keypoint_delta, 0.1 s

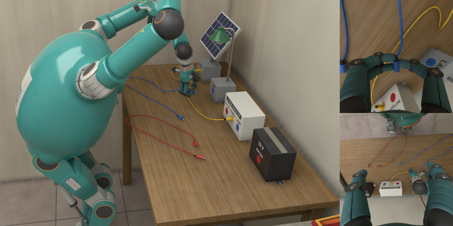R -31 559 1518, 0 100 0, -21 0 98, 126, tips 0 -75 146, 12 74 147, -12 74 147. L 139 886 1703, 20 95 22, 58 -30 76, 5, tips 0 12 128, 12 -10 129, -12 -10 130. Base. Camera 952, 2 51 86, 100 -5 0

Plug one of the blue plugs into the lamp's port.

R501500500 L515501514473492535491493537t500483487i500514492m500516491
